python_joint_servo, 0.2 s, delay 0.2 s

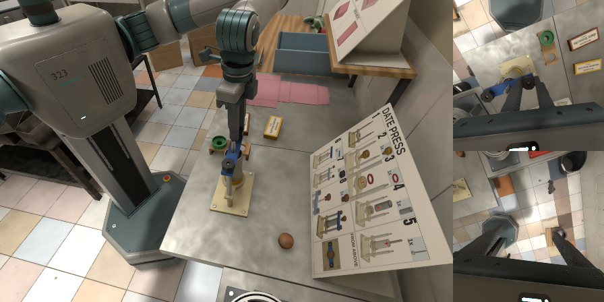R joints -13 132 30 105 -47 90 -149, 468 -392 1243, 0 0 -100, 0 -100 0, 128. L joints 110 39 -97 118 -74 88 90, 512 163 1046, 0 0 -100, -22 98 0, 31. Torso joints 678. Base. Camera 774 -206 1473, -42 51 -75, 80 61 -3
right.servo_j([-0.220, 2.309, 0.528, 1.830, -0.824, 1.570, -2.598])
right.gripper.move(0.128)
left.servo_j([1.922, 0.685, -1.700, 2.056, -1.293, 1.527, 1.568])
left.gripper.move(0.031)
torso.move(0.678)
base.move(0.000, 0.000, 0.000)

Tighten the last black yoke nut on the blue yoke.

right.servo_j([-0.220, 2.308, 0.527, 1.832, -0.825, 1.568, -2.598])
left.servo_j([1.849, 0.692, -1.607, 2.062, -1.326, 1.587, 0.527])
left.gripper.move(0.023)
